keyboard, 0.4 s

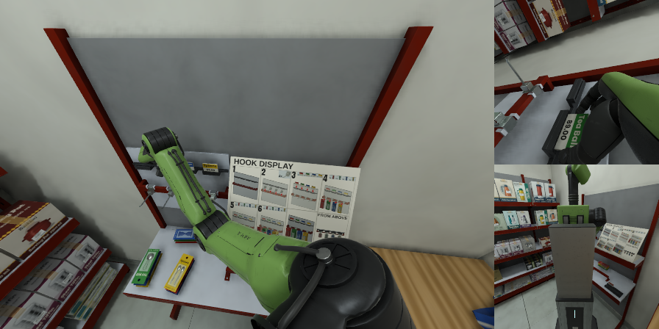R -330 393 507, 6 80 59, -99 -1 11, 36, tips 15 11 125, 15 81 125, 6 43 69, -10 41 61. Base. Head -44 38. Camera 924, 0 62 79, 100 0 0

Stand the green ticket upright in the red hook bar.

> a1 z2 thumb -1 -4 0 index 0 5 0
